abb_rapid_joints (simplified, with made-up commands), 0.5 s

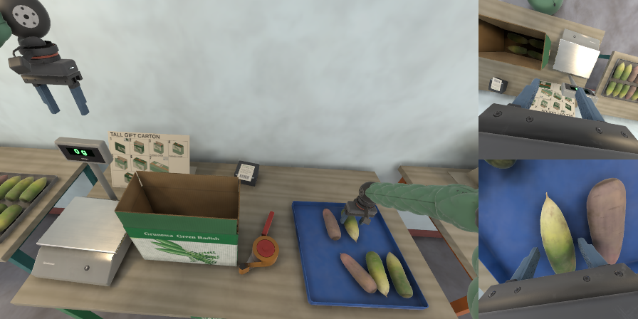R joints 62 69 -113 56 113 -44 1, 598 -896 45, 0 0 -100, 36 93 0, 75. L joints 91 28 -81 87 93 -102 40, 852 55 617, -7 3 -100, 34 94 0, 70. Torso joints 921. Base. Camera 235 -224 915, 70 -23 -68, -29 -96 2
T_ROB_R: MoveAbsJ [62.2,68.8,-113.5,56.3,113.3,-43.5,0.8], v10, fine, tool0;
T_ROB_R: g_MoveTo 74.8;
T_ROB_L: MoveAbsJ [91.5,27.6,-81.0,86.7,92.9,-102.4,39.9], v10, fine, tool0;
T_ROB_L: g_MoveTo 70.3;
Set_torso [921.1];
Set_base [0.0,0.0,0.0];

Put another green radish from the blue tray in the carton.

T_ROB_R: MoveAbsJ [60.1,67.4,-112.6,54.1,114.7,-42.7,-0.5], v40, fine, tool0;
T_ROB_L: MoveAbsJ [91.5,27.6,-81.0,86.6,92.9,-102.4,39.8], v10, fine, tool0;
Set_base [0.0,0.1,0.0];
